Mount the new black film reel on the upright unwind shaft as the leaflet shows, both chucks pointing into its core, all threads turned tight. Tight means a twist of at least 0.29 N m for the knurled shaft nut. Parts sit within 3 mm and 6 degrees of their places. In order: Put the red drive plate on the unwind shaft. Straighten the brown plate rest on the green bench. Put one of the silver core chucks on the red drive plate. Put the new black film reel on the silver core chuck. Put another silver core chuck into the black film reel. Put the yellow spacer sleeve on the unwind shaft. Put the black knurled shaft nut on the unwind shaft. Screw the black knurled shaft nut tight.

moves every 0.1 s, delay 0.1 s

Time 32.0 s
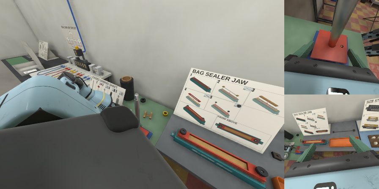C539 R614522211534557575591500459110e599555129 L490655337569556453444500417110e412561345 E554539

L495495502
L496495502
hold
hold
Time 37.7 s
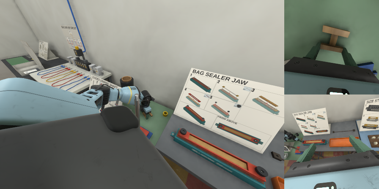C539 R614522211534557575591500459110e599556129 L507665382500600500548500412069e443580350 E554539

hold
L500500500501500500512
hold
hold
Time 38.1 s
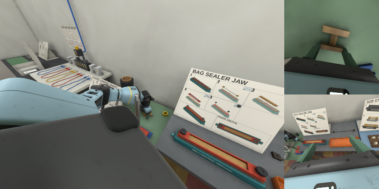C539 R614522211534557575591500459110e599556129 L507665382500600501550500413077e443580350 E554539

hold
L501498500
L501488500
L501476500
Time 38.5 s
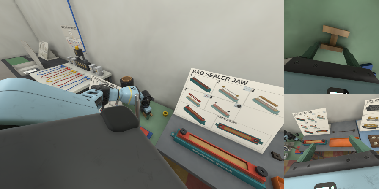C539 R614522211534557575591500459110e599556129 L507664382500600501549500413081e442580350 E554539

L501466499501503497500
L501460496503505493500
L500456493506506489500
L500454490507506485500
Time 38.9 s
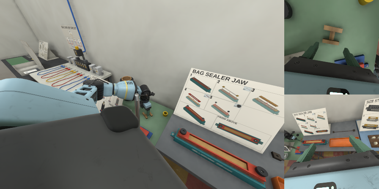C539 R614522211534557575591500459110e599556129 L507649381508600504545500411081e436573351 E554539

L500455489507506484500
L500456490507505483500
L499457490507504483500
L498457491507503483500
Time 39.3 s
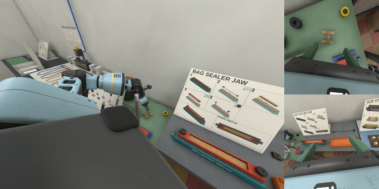C539 R614522211534557575591500459110e599556129 L507629376532594514538501408081e419559349 E554539

L497457493506503482500
L496456494506502482500
L495454496507501482500e472464477
L494453497507501482500
